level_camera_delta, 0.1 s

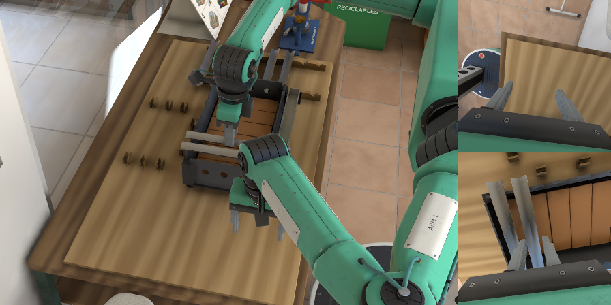R 24 984 1044, 0 100 1, 22 -1 97, 29. L 77 980 766, 1 100 0, -98 1 21, 80. Base. Camera 1121, 1 71 71, 100 -2 0

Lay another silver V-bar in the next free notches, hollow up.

R508485520500509500504 L500500500500500500500 B500500500
